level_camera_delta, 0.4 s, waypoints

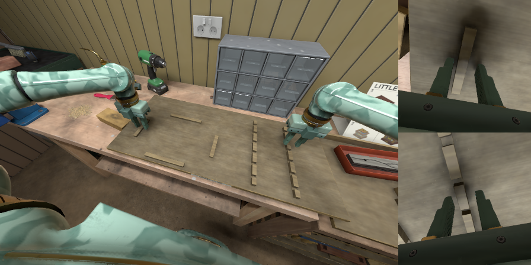R 367 427 307, -1 100 -1, 96 0 -28, 32. L -246 415 389, 1 100 -1, 96 -1 -29, 32. Base. Head 17 50. Camera 524, 0 77 64, 100 0 0

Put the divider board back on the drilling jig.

R497520500499500500500 L500508500500500501500 B500500500
